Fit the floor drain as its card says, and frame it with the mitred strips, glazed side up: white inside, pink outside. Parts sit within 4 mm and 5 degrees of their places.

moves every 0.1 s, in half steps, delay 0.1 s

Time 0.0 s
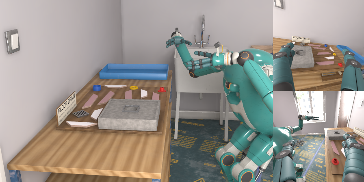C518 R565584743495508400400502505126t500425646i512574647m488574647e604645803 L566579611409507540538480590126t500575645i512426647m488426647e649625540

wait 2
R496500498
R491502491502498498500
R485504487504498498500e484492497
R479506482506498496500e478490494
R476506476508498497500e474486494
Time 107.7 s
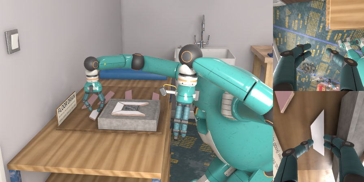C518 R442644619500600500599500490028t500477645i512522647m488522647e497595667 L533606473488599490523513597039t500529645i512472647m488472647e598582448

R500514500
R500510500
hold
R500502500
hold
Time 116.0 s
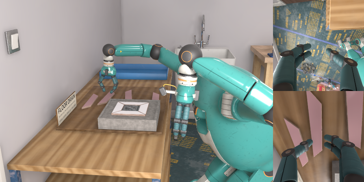C518 R454639680495600501598505479030t500476645i512523647m488523647e527589705 L533606473488599490523513597039t500529645i512472647m488472647e598582448

R493522512498502494500
R498516504
R498508500500500500500
hold
hold
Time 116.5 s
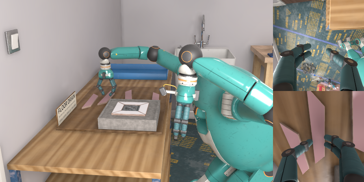C518 R452644682500600500598500478030t500476645i512523647m488523647e524591703 L533606473488599490523513597039t500529645i512472647m488472647e598582448

hold
R502508504
R504518506
R504518504
R502512500
R500506498
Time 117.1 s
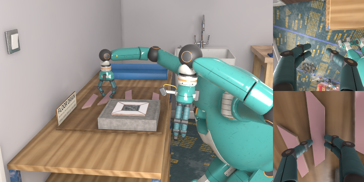C518 R453647683500600500598500478030t500476645i512523647m488523647e524592703 L533606473488599490523513597039t500529645i512472647m488472647e598582448

hold
hold
Rt500505500i500495500m500495500
hold
Ri500495500m500494500
Rt500505500i500495500m500494500
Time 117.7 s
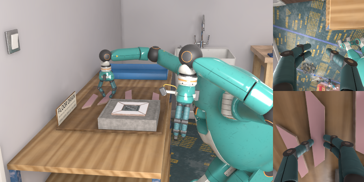C518 R453647683500600500598500478023t500479645i512520647m488520647e524592703 L533606473488599490523513597039t500529645i512472647m488472647e598582448

Rt500501500i500499500m500498500
Rt500507498i500496498m500495498
Rt500512495i500492496m500491496
Rt500516493i500489495m500488495
Ri500488496
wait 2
R500492502
R500480500
R500460500
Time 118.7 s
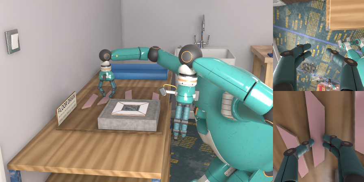C518 R453646683500600500598500478022t500480645i512519647m488519647e524592703 L533606473488599490523513597039t500529645i512472647m488472647e598583448

R502444494500498502500
R510430473505488512500
R520424445510476525500
R532434418512464531500
R537450400512456531500
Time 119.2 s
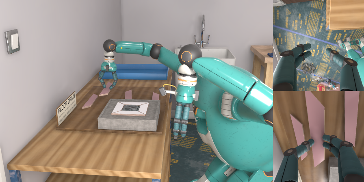C518 R456630675487599504599513491022t500480645i512519647m488519647e527588704 L533606473488599490523513597039t500529645i512472647m488472647e598582448

R538466392510450527500
R536474390509448519500
R536480388507448509500e475490480
R538484388508450503500e462486467
R538488386506448498500e453492461
